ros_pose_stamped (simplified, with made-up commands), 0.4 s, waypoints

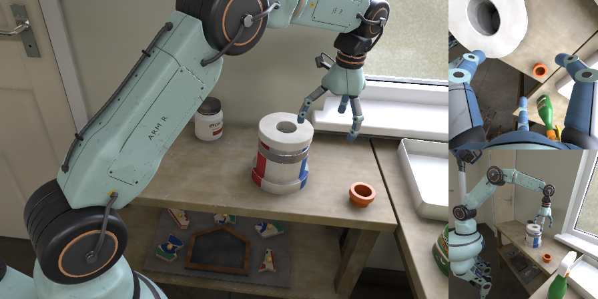R 515 -294 225, 0 2 -100, 33 -94 -1, 121, tips 0 -75 146, 57 33 147, -56 32 146. Base. Camera -242 -322 693, 72 30 -62, 40 -92 3
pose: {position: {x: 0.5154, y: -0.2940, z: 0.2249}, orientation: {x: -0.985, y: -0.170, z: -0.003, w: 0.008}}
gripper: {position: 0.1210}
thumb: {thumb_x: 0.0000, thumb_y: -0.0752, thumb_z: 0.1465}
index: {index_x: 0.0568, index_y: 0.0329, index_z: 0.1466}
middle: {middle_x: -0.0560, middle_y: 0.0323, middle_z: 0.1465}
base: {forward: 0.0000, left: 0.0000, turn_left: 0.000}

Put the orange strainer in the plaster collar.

pose: {position: {x: 0.5107, y: -0.3854, z: 0.1729}, orientation: {x: -0.985, y: -0.170, z: -0.001, w: 0.004}}
gripper: {position: 0.0969}
thumb: {thumb_x: 0.0000, thumb_y: -0.0587, thumb_z: 0.1466}
index: {index_x: 0.0468, index_y: 0.0269, index_z: 0.1467}
middle: {middle_x: -0.0460, middle_y: 0.0268, middle_z: 0.1465}
base: {forward: -0.0002, left: 0.0001, turn_left: 0.000}
